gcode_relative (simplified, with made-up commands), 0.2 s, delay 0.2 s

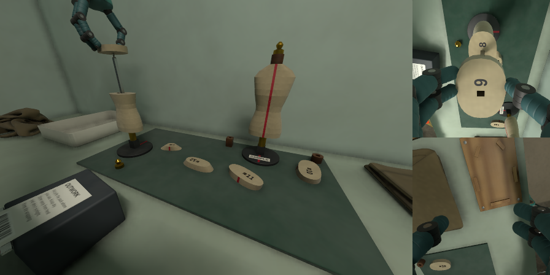R 359 -398 1091, 0 0 -100, -100 8 0, 72, tips 0 -46 146, 12 44 146, -12 44 146. L 446 513 1136, -1 -17 -99, 100 5 -2, 50, tips 0 34 145, 12 -32 147, -12 -34 147. Base. Head 30 24. Camera 188 46 1055, 79 46 -40, 50 -87 0

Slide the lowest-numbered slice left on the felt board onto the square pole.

T1 G91 G1 X0.0 Y0.0 Z0.0 A0.0 B0.0 C0.0 S72.7
T2 G91 G1 X0.2 Y-0.3 Z-10.9 A-0.2 B-0.1 C0.0 S35.5
